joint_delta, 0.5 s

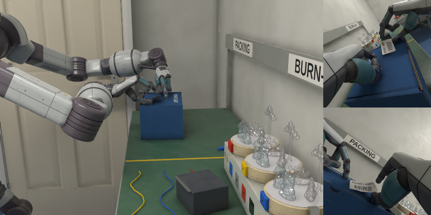R joints 89 11 -93 109 -32 -104 88, 707 167 185, 83 -8 -56, 55 -6 83, 14, tips 21 36 152, 22 86 155, 9 54 92. L joints 73 53 -38 80 114 -72 -66, 773 329 142, 9 -33 -94, -24 91 -34, 0, tips 44 -96 117, 39 -129 152, 7 -50 81. Torso joints 443. Base. Camera 699 -1382 538, 3 97 -25, 100 -4 -2

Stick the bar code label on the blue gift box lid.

R497499497491500504503530t500470502i500499500m500500500 L472532494562497531522500t500500500i501498500m500500500 B500500500
